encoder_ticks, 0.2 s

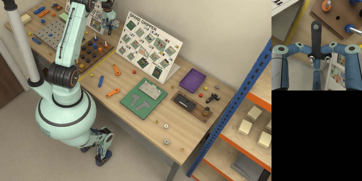R joints -23 43 79 -6 52 -69, 538 226 110, 1 -3 -100, -9 100 -3, 26, tips 0 -21 131, 18 8 131, -19 11 131. Torso joints 286. Base. Camera -377 -749 1322, 43 35 -83, 64 -77 0
1786,2534,2944,1980,2643,1269,26,0,-21,131,18,8,131,-19,11,131,286,0,0,2048

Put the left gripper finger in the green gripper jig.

1740,2459,3100,1972,2573,1348,11,0,-15,128,9,8,126,-9,5,125,286,0,0,2048
